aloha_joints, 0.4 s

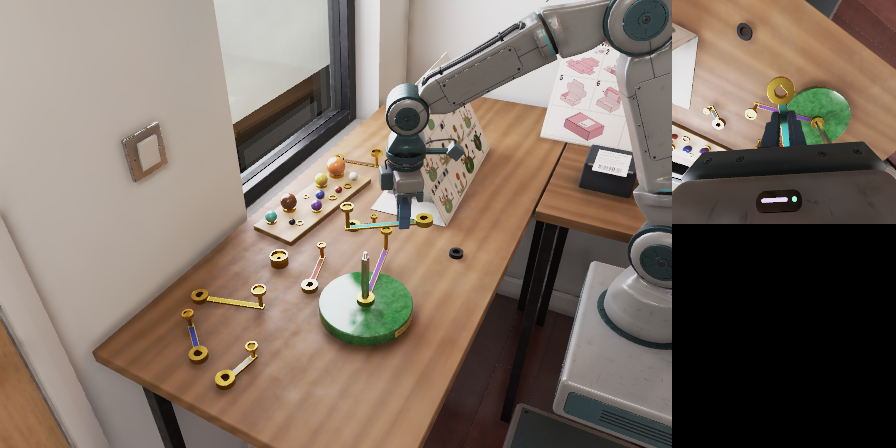R joints 16 18 33 106 -12 59 -10, 506 92 156, 0 -1 -100, -54 84 0, 11. Torso joints 479. Base. Camera 197 893 758, 40 -71 -58, -88 -47 -3
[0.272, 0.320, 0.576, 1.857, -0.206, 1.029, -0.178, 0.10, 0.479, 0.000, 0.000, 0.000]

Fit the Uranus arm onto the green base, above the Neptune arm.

[0.092, 0.505, 0.634, 1.560, -0.316, 1.180, -0.303, 0.00, 0.479, 0.000, 0.000, 0.000]
